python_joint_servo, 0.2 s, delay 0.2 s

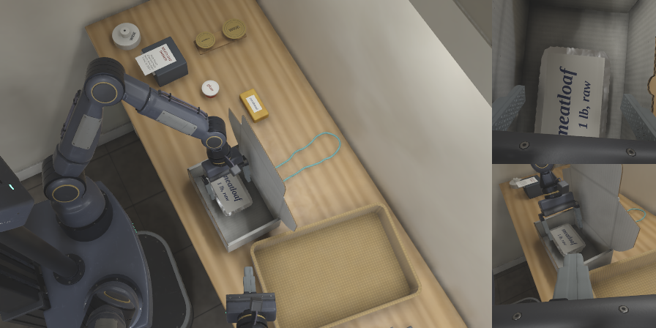R joints 42 4 17 100 44 80 71, 420 -243 301, 30 84 -45, 94 -34 0, 0. L joints -4 37 11 98 -4 43 111, 487 47 85, 4 -41 -91, -100 -10 0, 110. Torso joints 535. Base. Camera 305 -428 1571, 16 33 -93, 92 -38 2
right.servo_j([0.740, 0.068, 0.289, 1.743, 0.771, 1.401, 1.236])
right.gripper.move(0.000)
left.servo_j([-0.070, 0.639, 0.190, 1.702, -0.074, 0.754, 1.935])
left.gripper.move(0.110)
torso.move(0.535)
base.move(0.000, 0.000, 0.000)

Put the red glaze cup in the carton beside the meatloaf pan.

right.servo_j([0.739, 0.068, 0.289, 1.742, 0.770, 1.401, 1.238])
left.servo_j([0.035, 0.444, 0.185, 1.761, -0.028, 0.866, 1.871])
left.gripper.move(0.082)
